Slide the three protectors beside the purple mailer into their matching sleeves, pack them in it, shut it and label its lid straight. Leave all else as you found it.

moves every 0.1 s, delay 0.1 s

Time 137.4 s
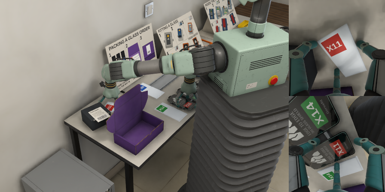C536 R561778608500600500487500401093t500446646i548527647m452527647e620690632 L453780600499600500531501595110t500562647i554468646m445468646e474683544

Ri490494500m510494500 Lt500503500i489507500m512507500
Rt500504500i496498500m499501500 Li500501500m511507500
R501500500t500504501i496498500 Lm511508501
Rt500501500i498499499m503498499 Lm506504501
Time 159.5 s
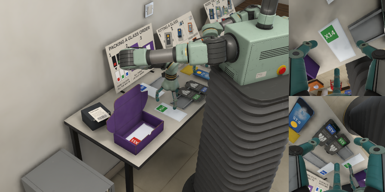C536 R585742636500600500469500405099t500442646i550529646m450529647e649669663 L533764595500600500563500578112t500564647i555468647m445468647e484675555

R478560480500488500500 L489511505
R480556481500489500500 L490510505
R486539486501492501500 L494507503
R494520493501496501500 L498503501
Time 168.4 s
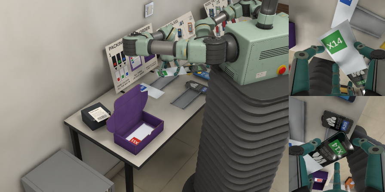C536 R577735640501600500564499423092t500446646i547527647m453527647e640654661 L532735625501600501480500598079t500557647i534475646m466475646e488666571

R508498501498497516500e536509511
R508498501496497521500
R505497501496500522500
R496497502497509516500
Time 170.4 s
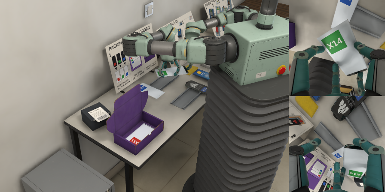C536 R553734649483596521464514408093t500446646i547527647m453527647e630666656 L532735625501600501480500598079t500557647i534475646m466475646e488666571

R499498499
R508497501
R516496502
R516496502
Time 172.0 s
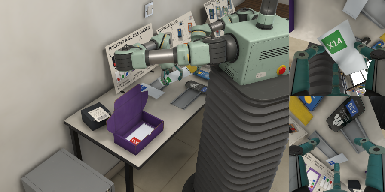C536 R565743649488598514472510404100t500442646i550529647m450529647e638670659 L535732601527596511467499594079t500557647i534475646m466475646e481668541

R522519498496497497500 L478497433501490498500
R522520499497496497500 L474501435500490500500
R522520498497496497500 L469506438498489503500
R522520498497496497500 L466511440497489506500
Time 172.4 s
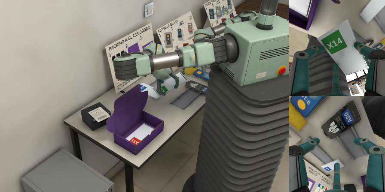C536 R572750648491599509477507403100t500442646i550529647m450529647e643674660 L527731578529594516456498590079t500557647i534475646m466475646e484658510

R521519498497497497500 L464516442494490510500e521474453
R521519498497497497500 L463520445492490513500e518480466
R521519497497497497500 L462525449490489515500e512486478
R522520498497497497500 L462530452490489516500e508492487
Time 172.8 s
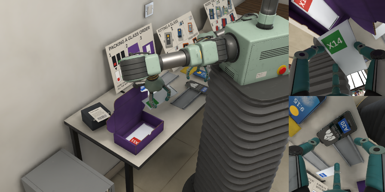C536 R579757647495600506481504402100t500442646i550529647m450529647e647678661 L514737559516598513445498584079t500557647i534475646m466475646e492648491

R522520497497497497500 L461534455491488514500
R521519498497497497500 L462536459492487511500
R522519497497497498500 L465531467495482507500
R520518497498497498500 L471523476497479504500
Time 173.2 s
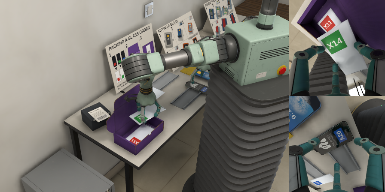C536 R586764647498600502485501401100t500442646i550529647m450529647e652682661 L501749544501600503433498575079t500557647i534475646m466475646e494645487

R515512498 L482512487500483502500
R508506499 L492504494
L499500498500497501500
hold
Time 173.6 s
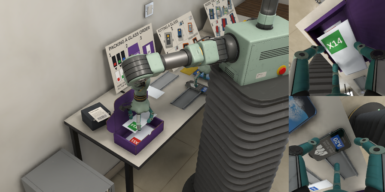C536 R591768646500600500487500401100t500442646i550529647m450529647e655684661 L494754539498600503421497562079t500557647i534475646m466475646e494646487

hold
hold
L501517499
L501537499
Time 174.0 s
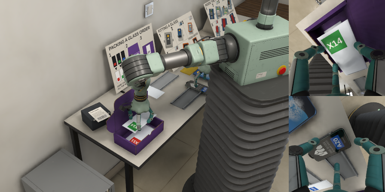C536 R591769646500600500487500401100t500442646i550529647m450529647e655685661 L494754539497600502421497562079t500557647i534475646m466475646e494646487

L501553499
L501554499
L502543499
L502529499
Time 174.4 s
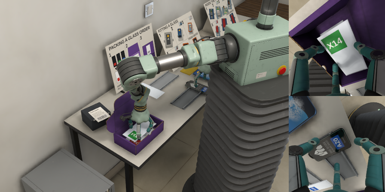C536 R590769646500600500487500401100t500442646i550529647m450529647e655685661 L494771539498600502421497562079t500557647i534475646m466475646e489654496

L502515499
L502508499i495507499m505507499
Lt500491500i500504500m500504500
Lt500497500i509499501m491499501
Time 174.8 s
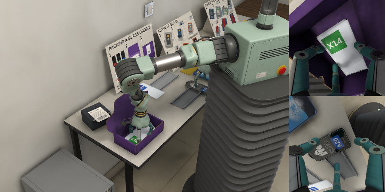C536 R591769646500600500487500401100t500442646i550529647m450529647e655685661 L494777539498600502421497562079t500557647i534475646m466475646e487659501

Lt500501500i515495500m485495500
Lt500502500i517494500m483494500
Li513496499m486496499
Li506499500m494499500
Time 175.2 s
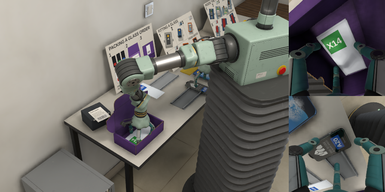C536 R591769646500600500487500401100t500442646i550529647m450529647e655685661 L494778539497600502421497562098t500558647i548470647m452470647e487659501

L501498499i501501500
Lm501501500
L501497500
L501496500
L501495500
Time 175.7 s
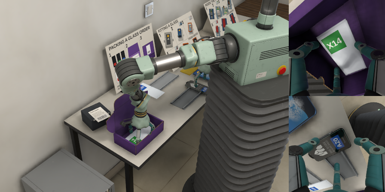C536 R591769646500600500487500401100t500442646i550529647m450529647e655685661 L494777539497600502421497562102t500559647i551470647m449470647e487659501

L501495499
hold
L502497499
hold
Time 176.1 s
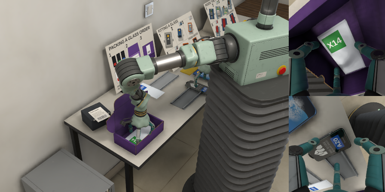C536 R591769646500600500487500401100t500442646i550529647m450529647e655685661 L494776539497600502421497562102t500559647i551470647m449471647e487658501

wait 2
L501489500
L501478500500501500500
L501460500500503500500
L504448501500505500500t500504500i504498500m496498500
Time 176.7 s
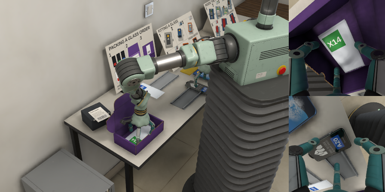C536 R590769646500600500487500401100t500442646i550529647m450529647e655685661 L494774539497600502422497562102t500559647i551470647m449471647e488656499

L516452510500507500500t500506500i505497500m495497500
L531466520500509500500t500505500
L543483532500512500500
R501499500 L547494540500515500500
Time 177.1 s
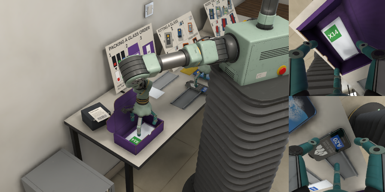C536 R591768646500600500487500401100t500442646i550529647m450529647e655685661 L498759542497600502426497567111t500564647i555468647m445468647e491650492

L548498546500517500500
L547499548499518500500
L546497550499519500500
L544496551499519500500e487536569
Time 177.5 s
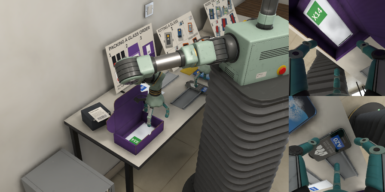C536 R591769646500600500487500401100t500442646i550529647m450529647e655685661 L513757556498600502440497580113t500564647i556468647m444468647e485659505

L540496553500519500500
L536495556500520500500
L531496559500521500500
L527496561499523500500
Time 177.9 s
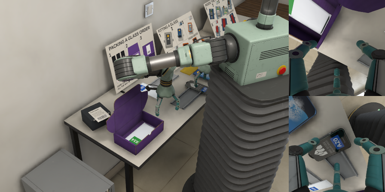C536 R591768646500600500487500401100t500442646i550529647m450529647e655685661 L527757575498600502460497592113t500564647i556468647m444468647e482671528

L517497563500525500500
L508497564500527500500
L493500562500529500500e508492548
L481502560500530500500e508490540
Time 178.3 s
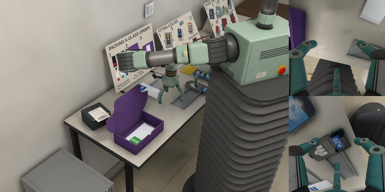C536 R591769646500600500487500401100t500442646i550529647m450529647e655684661 L533756596499600502487498599113t500564647i556468647m444468647e484675551

L468506555500529500500
L460508550500527500500
L455511546500525500500
L454513545500524500500
